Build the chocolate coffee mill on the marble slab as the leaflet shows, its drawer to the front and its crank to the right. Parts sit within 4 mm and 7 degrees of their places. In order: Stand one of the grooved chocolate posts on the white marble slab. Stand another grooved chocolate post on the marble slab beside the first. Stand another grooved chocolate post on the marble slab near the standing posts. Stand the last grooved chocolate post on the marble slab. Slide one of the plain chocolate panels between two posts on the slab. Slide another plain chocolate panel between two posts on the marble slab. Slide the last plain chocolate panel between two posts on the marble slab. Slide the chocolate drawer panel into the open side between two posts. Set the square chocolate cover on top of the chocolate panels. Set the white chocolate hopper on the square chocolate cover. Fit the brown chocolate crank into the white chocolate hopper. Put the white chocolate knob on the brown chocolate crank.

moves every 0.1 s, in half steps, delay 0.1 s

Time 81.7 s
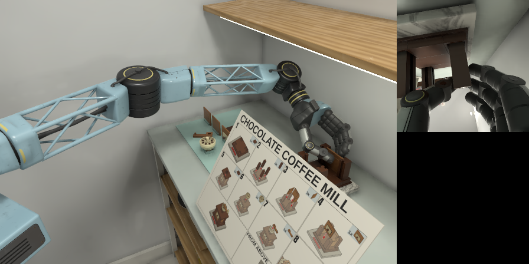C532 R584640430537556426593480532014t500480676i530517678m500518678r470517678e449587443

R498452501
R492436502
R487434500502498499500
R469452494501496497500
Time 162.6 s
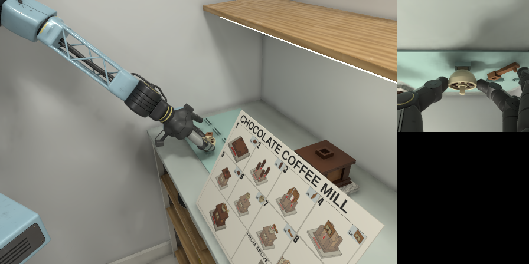C532 R492647470560575529462495592049t500462676i530604672m500534678r470602673e361520453

R543458489500504500500i500500499r500497501e540458473
R574464479500508500500e568462476
R594466475500512500500i500500499r500497501e584468477
R601470471499514498500i500496502r500497501e592470475
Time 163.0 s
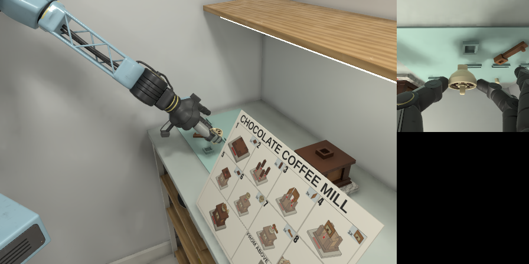C532 R500638468561575527465495594049t500462676i530601674m500534678r470598675e369511448

R603470471499512498500i500494503e594470470
R601468471502512499500e597470462
R602470469500510500500
R600468468499508498500e591476454
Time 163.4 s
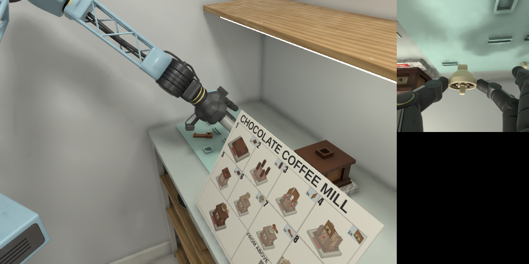C532 R522631462564574521474496596049t500462676i530596676m500534678r470595676e389505442

R595466463499506498500e571494472
R592466460500500500500e564500477
R594466455500494500500e568500471
R592466442501488502500e570500466
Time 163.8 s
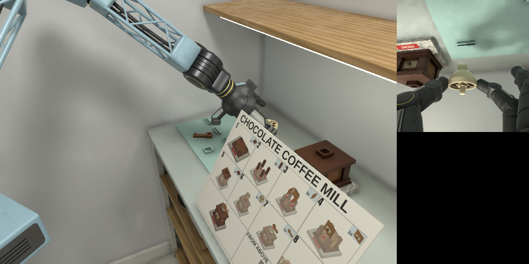C532 R543624454565574518478497597049t500462676i530596676m500534678r470595676e406502434

R583466436499482503500
R572474432500480500500
R567484430502484499500
R558496430504490498500
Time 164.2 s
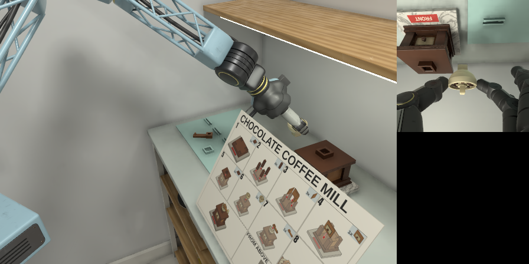C532 R561618441562575524467497594049t500462676i530595676m500534678r470595676e421502426

R550500436504494500500
R540504442
R533506452502498499500
R518504472
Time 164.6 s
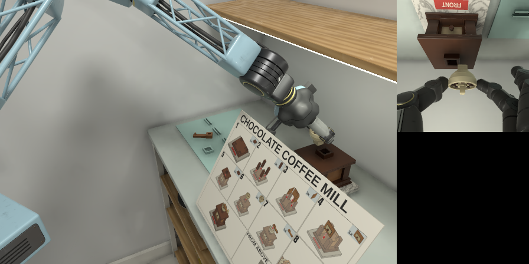C532 R572618428560574529462495592049t500462676i530595676m500534678r470595676e433504420

hold
hold
R500500500
hold
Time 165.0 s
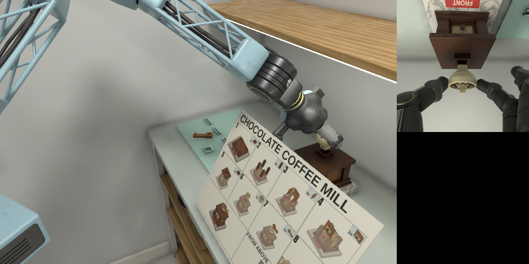C532 R574619424561574529462495592049t500462676i530595676m500534678r470595676e435504418

hold
R498504501497500499500
R499508503497500497500
R499510503
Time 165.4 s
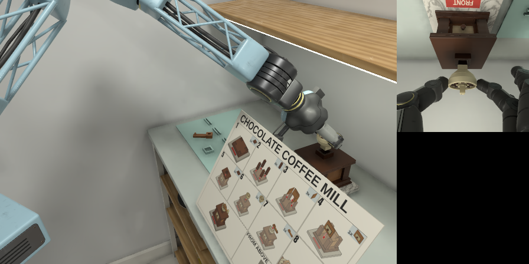C532 R574619424561574529462495592049t500462676i530595676m500534678r470595676e435505419

R498510501
R500512500
R500512500
R500508500
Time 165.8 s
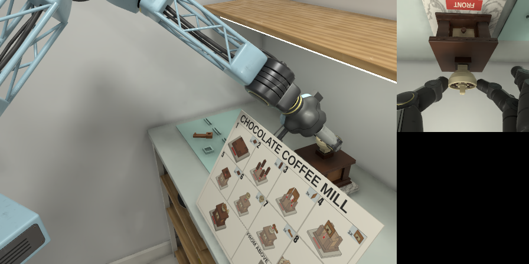C532 R574622424561574528462497592049t500462676i530595676m500534678r470595676e436506420

Re499506507
R500498500
hold
R500500500
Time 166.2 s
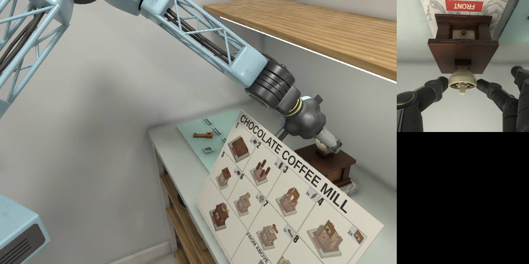C532 R574623424561574528462497592049t500462676i530595676m500534678r470595676e436507421

R500508500
R498514501
R498512501
hold
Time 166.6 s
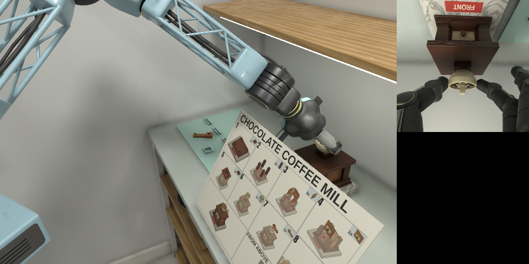C532 R574624424561574528462497592049t500462676i530595676m500534678r470595676e436508421

R500500500
hold
Rt500509498m500486497
Rt500503499m500495499
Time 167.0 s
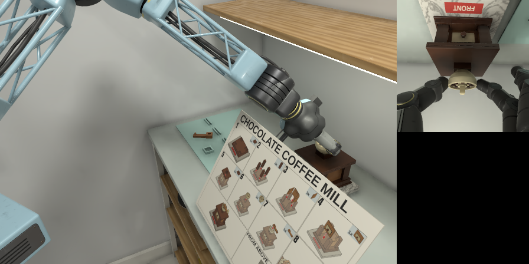C532 R574625424562574528462497592050t500461676i530595676m500535678r470595676e436508421

Rt500499500m500501500
hold
Rt500499500
Rt500499500m500501500
Rt500497500m500503500
Rt500494500i500510495m500507500r500510495
Ri500517491m500506500r500519489
Rt500497500i500520488m500503500r500520488
Ri500517488r500518488
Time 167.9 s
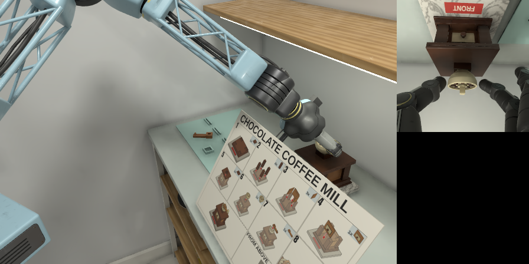C532 R574625424561574528462497592062t500456676i530605672m500542678r470604671e437508421

Ri500509493r500511492
Ri500507494r500507494
Ri500505496
Rr500505496
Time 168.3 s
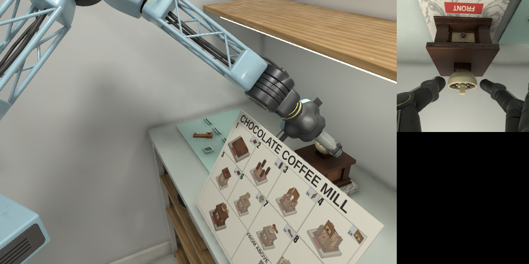C532 R574625424561574528462497592064t500455676i530621661m500542678r470621660e437508421

R500496500
R497478499i500502498r500503497
R493460499501502497500
R481456506503508501500
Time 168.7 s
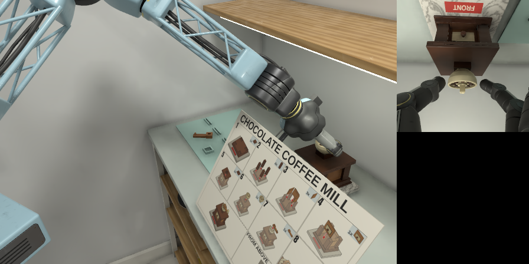C532 R574623424562574528462497592064t500455676i530623659m500542678r470625657e436507421

R470466520505516506500
R462480528508524512500
R459488534508528514500
R457494535509530516500
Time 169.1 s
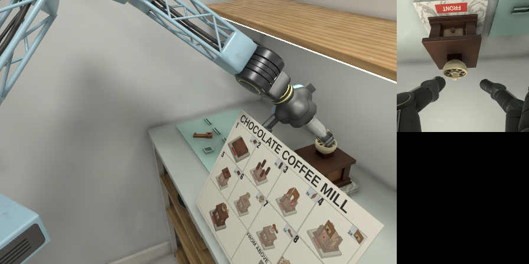C532 R568616428562575525472492596064t500455676i530623659m500542678r470624657e428501420

R456496538509528516500
R447500542509526516500
R437504549508524518500t500502500i500502498m500498500
R426510556505520520500t500505500m500495500
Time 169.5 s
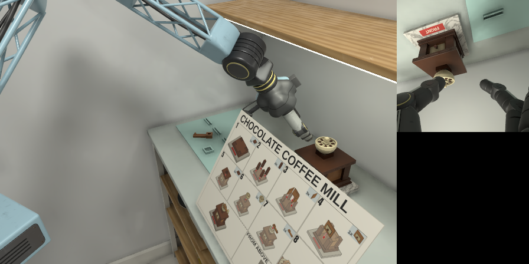C532 R558615436557580518493482598064t500455676i530623659m500542678r470624657e418501427

R419518559501516522500t500509500m500492500
R416524561498508521500t500511500m500490500
R413528560497502521500t500501500m500498500
R417530558493498523500t500504499i500501499m500493499r500498502
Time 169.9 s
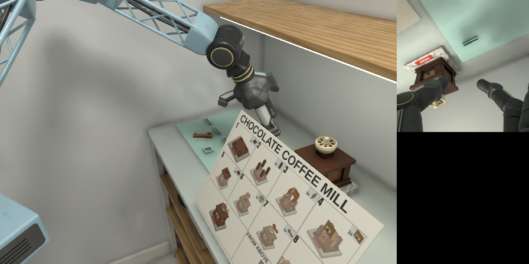C532 R541618448548587514506480598049t500463676i530622659m500535678r470624657e405506438

R417534558490496522500t500502500i500503498m500498500r500501500
R417536560490494522500t500505500m500495500
R417536560490492522500t500504500e468524526
R421536563491494524500t500501500e475524522
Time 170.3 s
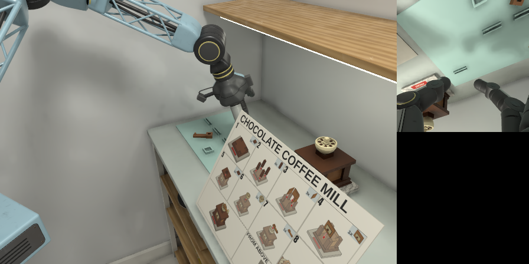C532 R523625460534594510507487599041t500466676i530623658m500531678r470625657e395511445

R422538564492496526500t500506499i500497503m500491498r500498502
R430538567493498527500t500502500i500501500m500499500r500500499
R440534567495498527500t500504499i500499501m500495499r500499500
R453532565496500526500t500500501i500501499m500504501r500503497
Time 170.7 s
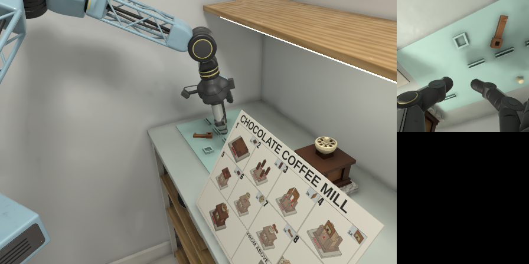C532 R506633473517598505505494600031t500470675i530624658m500524677r470623659e390517451

R462530561499504527500m500503501
R473526561501506526500i500503497r500505496
R482524557503506525500r500505496
R488520550505506522500i500503497r500503497
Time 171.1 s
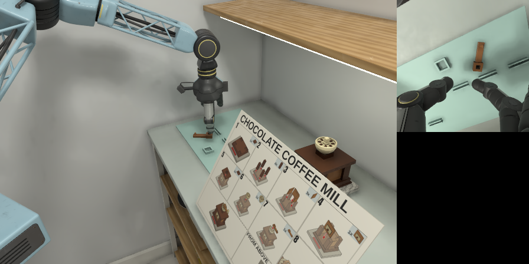C532 R497639486500600502508498600034t500470676i530622659m500527678r470622659e395525454

R495516537506508519500r500501499
R499506522
R502502508502502505500r500502498
hold
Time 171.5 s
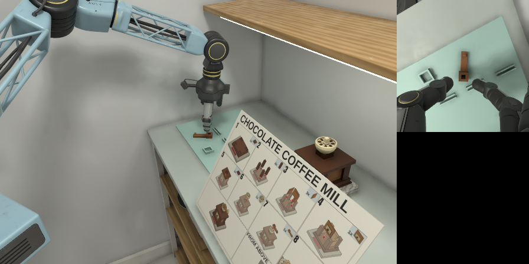C532 R495643494488599505513497599034t500470676i530622659m500528678r470623659e402530455

hold
Rr500503497
hold
R502508499
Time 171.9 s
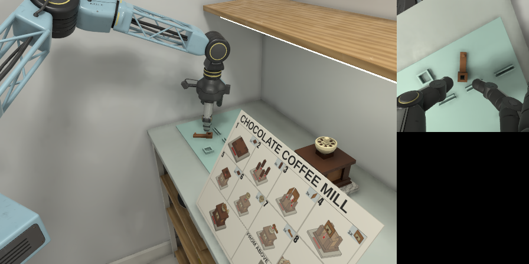C532 R495643494487599505513497599034t500470676i530622659m500528678r470622659e403531455

R502526499500498500500
R502538499
R503542501502498499500
R503538501502498499500
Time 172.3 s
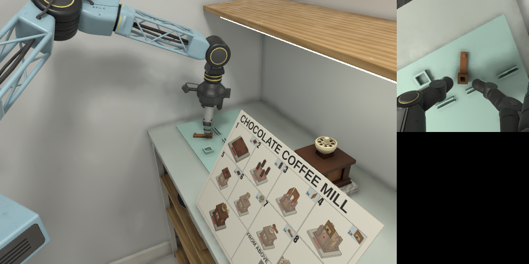C532 R495647494486599505512497599034t500470676i530622659m500528678r470622659e404533456

R502532499
R500520500
hold
R498502501
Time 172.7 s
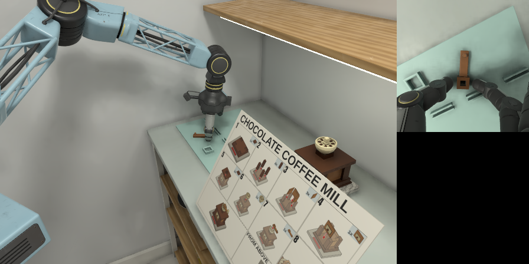C532 R496654494486599505511496599034t500470676i530622659m500528678r470622659e405537457

hold
hold
R500502500t500504500i500503497m500496500r500502498
Rt500506500m500495500
Rm500495500
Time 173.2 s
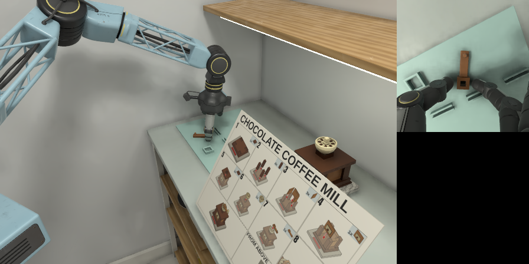C532 R496654494487599505511496599031t500471676i530622660m500526678r470622660e405537457

Rt500506500i500503497m500495500
Rt500506500m500495500
Rt500506500m500495500
Rt500503499m500496499
Rt500506497i500501499m500489496r500500499
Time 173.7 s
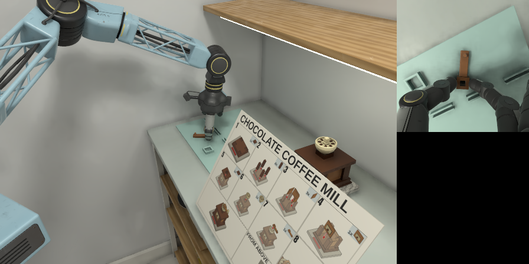C532 R496654494487599505511496599020t500477677i530621660m500521679r470621660e405537457

Rt500510496i500497503m500483493r500496503
Rt500511495i500493505m500482492r500493505
Rt500512496i500492506m500482493r500494504
Ri500492506r500497502
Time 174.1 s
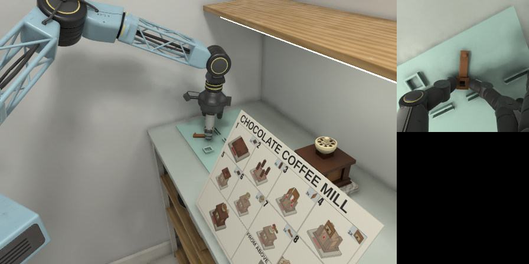C532 R496654494487599505511496599018t500478676i530614666m500519678r470609669e405537457

Ri500492505r500499500
Ri500494504
hold
R500494500500496500500i500496502
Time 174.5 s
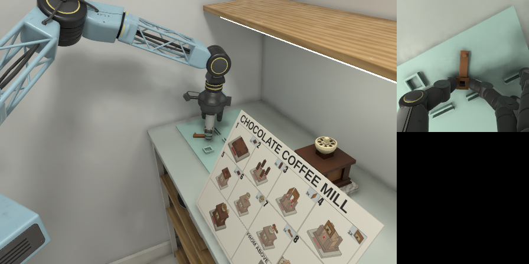C532 R496654494487599505511496599018t500478676i530607671m500519678r470603673e405537457

R500482500500488500500
R500470500500484500500e502480490
R500466500500482500500i500496502r500505497
R500472496500478500500
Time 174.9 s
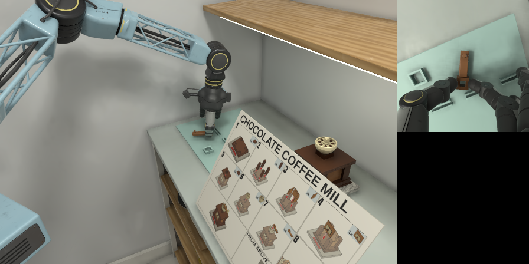C532 R496650495486599504503496600018t500478676i530602673m500519678r470602674e405535456

R500484487500474500500i500496502
R502494479500470500500
R504498474500466500500
R503500472498464501500i500498501
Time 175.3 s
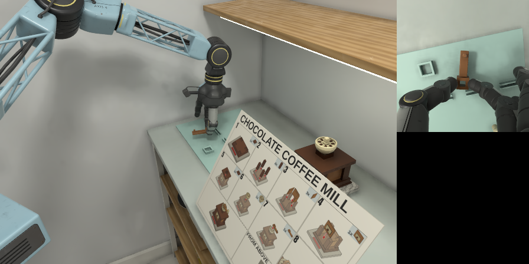C532 R496647492486599502483496598018t500478676i530598675m500519678r470606671e405531454

R502500471498464501500
R503500472500464500500
R501500473500466500500
R501500473500466500500
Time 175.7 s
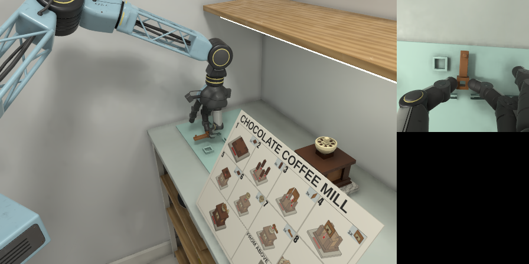C532 R497647485486599497454496589018t500478676i530597676m500519678r470606671e407528452

R501500473498464501500
R502500471498464501500
R502500471500464500500
R501500473500464500500e505478487
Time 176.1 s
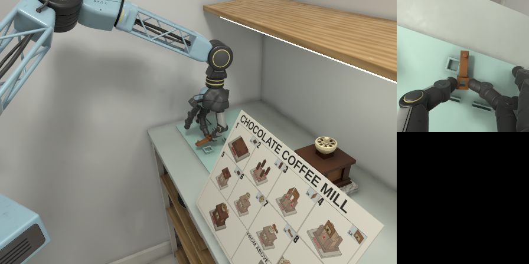C532 R497647479487599493433496574018t500478676i530597676m500519678r470606671e407526451

R501498473500464500500e505480487
R503498472500464500500
R500500471500466500500
R502500471500466500500
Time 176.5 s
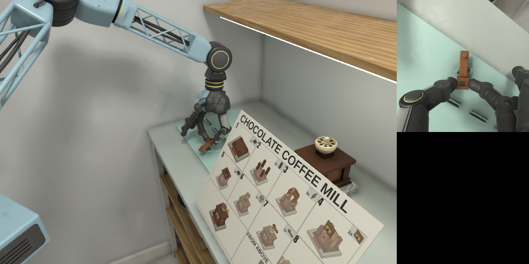C532 R497647474489599491417496556018t500478676i530597676m500519678r470606671e408522449

R502500471498464501500
R502500471498464501500
R501500473500464500500
R501498473500464500500
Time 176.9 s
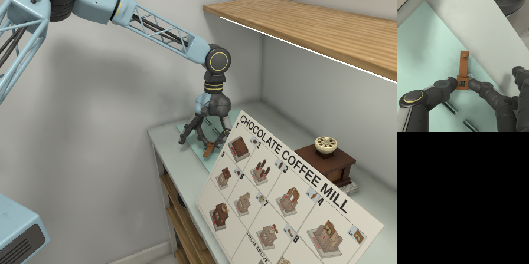C532 R498647467492599488406496533018t500478676i530597676m500519678r470606671e408519447

R500500471500464500500
R500500471500466500500
R500498471500466500500
R501498473500464500500
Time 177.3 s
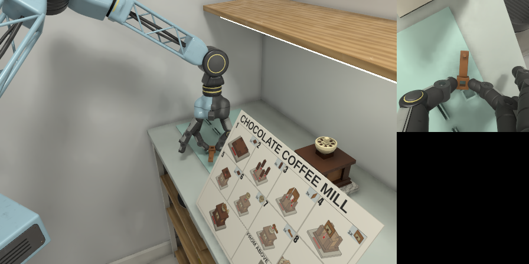C532 R498647462495599487400496507018t500478676i530597676m500519678r470606671e408515444

R500500471500464500500e493488494
R502500471500464500500e488490499
R500500471500466500500e490492498
R503500477500470500500e487496501
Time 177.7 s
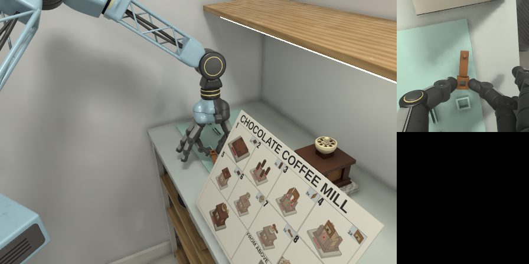C532 R498647456499599486402496480018t500478676i530597676m500519678r470606671e407512442

R501504482500476500500e487502506
R500510491499480498500
R499516494499482498500
R501518497500484500500
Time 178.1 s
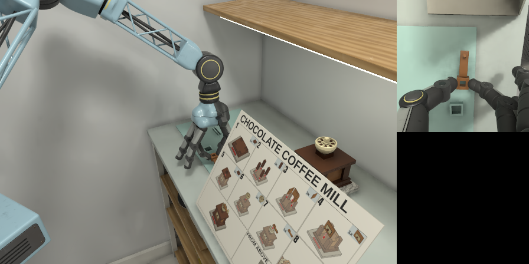C532 R499648452502599486407497464018t500478676i530597676m500519678r470607671e405511442

R500520500500484500500
R500520500500486500500
R498520501500492500500
R500514500500496500500
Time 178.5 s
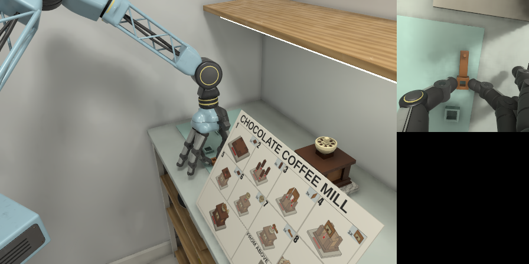C532 R499653452503599486411497454018t500478676i530597676m500519678r470607671e407512442

hold
R500502500
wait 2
R500506500
R500510500
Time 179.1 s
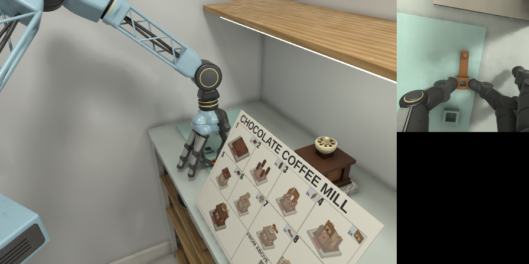C532 R499654452504599486412497453018t500479676i530597676m500520678r470606671e407513443

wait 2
R500506500
R500504500t500508497i500499500m500486495
Rt500503499m500495498
Rt500499500i500501500m500500501r500501500
Ri500501500m500501500
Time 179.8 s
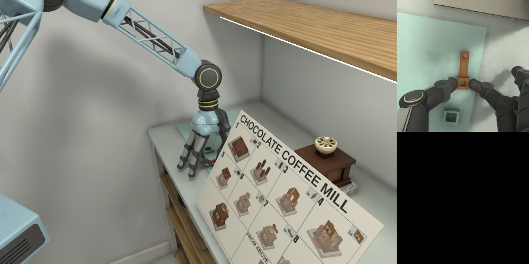C532 R499654452504599487412497453018t500479675i530596676m500521678r470607671e407513443

R500502500t500499500
Rt500498500r500500501
Rt500496500m500501499r500498502
R500502500t500490501i500509495m500506499r500505497
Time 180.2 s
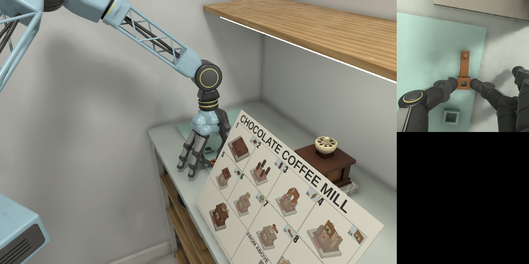C532 R499654452504599486412497453021t500478675i530597676m500523678r470607671e407513443

R500502500t500489501i500515491m500507499r500512491
Rt500488501i500520487m500504500
Rt500490502i500515489r500512491
Rt500492502i500512491r500508493
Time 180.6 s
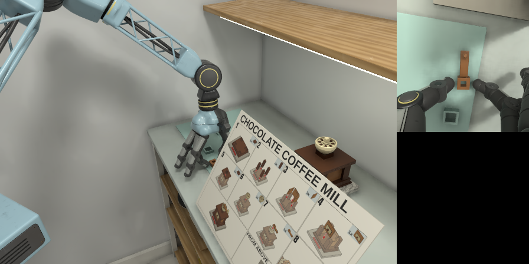C532 R499654452504599486412497453036t500470675i530614665m500529678r470617663e407513443

Rt500493502i500507494
Ri500505496r500503497
Rr500505496
R500502500t500491501i500503497m500503500
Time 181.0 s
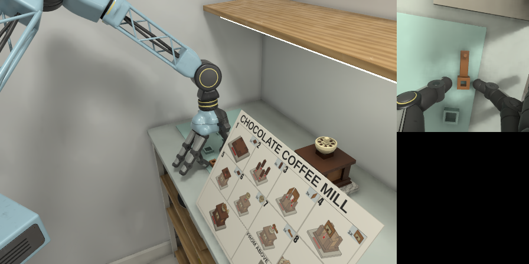C532 R499654452504599487412497453038t500468675i530622660m500529678r470621661e407513443

R500490500501506502500t500487501m500507500r500503497
R502478499503514503500t500484500m500510500
R502470499505520502500t500489500i500503497m500511500
R499470498506522504500m500511500
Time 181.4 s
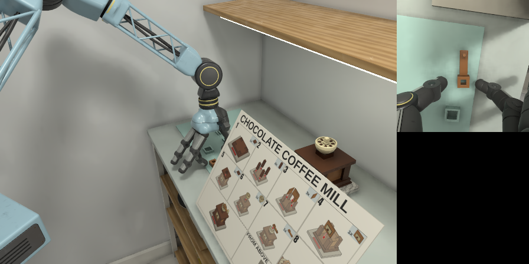C532 R499652452503599488410497457055t500457676i530622660m500535678r470624657e407511442

R499480498509526505500t500495500m500511500
R501490497511530504500t500493500i500504496m500511500
R501496497512534503500t500493500m500509500
R497498499512534503500
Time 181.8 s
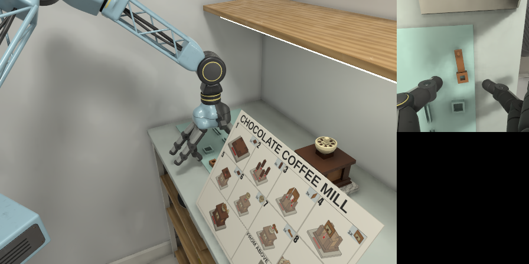C532 R499647452498600494403497474076t500449676i530622660m500549678r470625657e408509439

R497498497512534503500i500503497
R498498496513534500500
R498498496513534500500i500503497e508480479
R498498496513534499500
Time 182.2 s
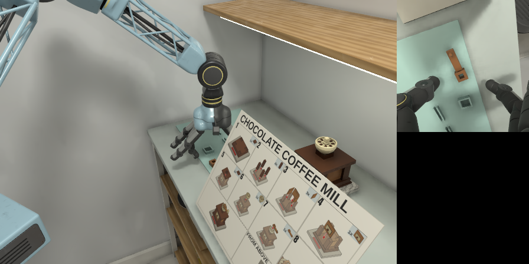C532 R498647452497600503400497499086t500444676i530621660m500554678r470625657e410506437

R497498497513532499500
R495498498514532498500i500503497
R495496498514534496500
R497498497514534496500
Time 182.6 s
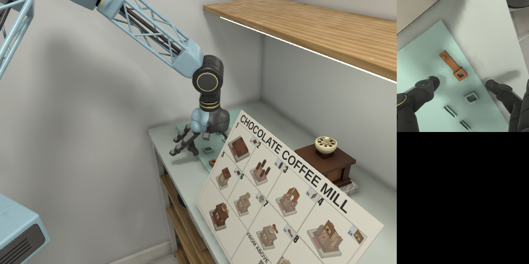C532 R498647452500599514403496523086t500444676i530621661m500554678r470625657e410502433

R495500498513534494500i500503497
R497498497513532494500
R497498497512532492500i500503497
R498498496514532492500i500503497
